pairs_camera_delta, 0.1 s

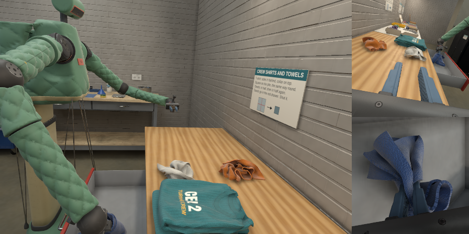R -288 442 820, -14 58 80, -7 -81 58, 9. L -13 -56 1682, 17 32 -93, -98 -2 -18, 30. Base. Camera 1387, 7 -97 -24

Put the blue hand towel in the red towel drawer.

R: position x=+0 y=+11 z=-4 rotation rx=+0.3 ry=+0.0 rz=+0.1 grip=-5 | L: position x=+0 y=+0 z=+0 | base forward=+0 left=+0 turn_left=+0.0
